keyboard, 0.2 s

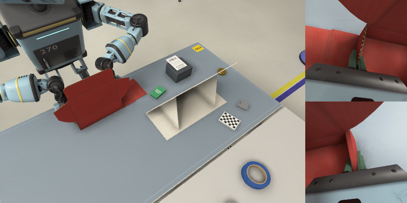R -385 854 530, 26 89 -37, -81 0 -58, 10. L -192 861 674, 23 91 -34, -83 0 -56, 2. Base. Camera 879, 0 80 61, 100 0 0

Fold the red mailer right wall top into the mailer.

R> r2 x2 L> z22
